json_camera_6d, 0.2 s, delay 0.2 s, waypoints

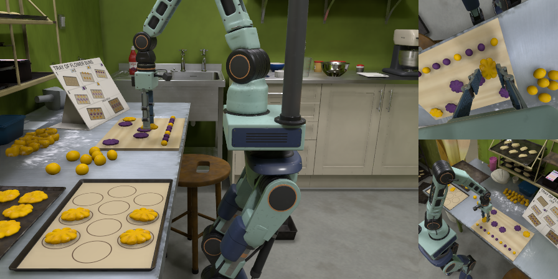R -221 -66 1331, -1 95 30, -10 30 -95, 43. Base. Camera 419, 1 -96 -29
{"arm": {"position": [-0.221, -0.066, 1.331], "rotation": [0.995, 0.040, -0.089, -0.098, 0.302, -0.948], "gripper": 0.043}, "base": [0.000, 0.000, 0.000]}

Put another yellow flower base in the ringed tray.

{"arm": {"position": [-0.201, -0.034, 1.226], "rotation": [0.998, 0.026, -0.060, -0.065, 0.297, -0.953], "gripper": 0.043}, "base": [0.000, 0.001, 0.001]}
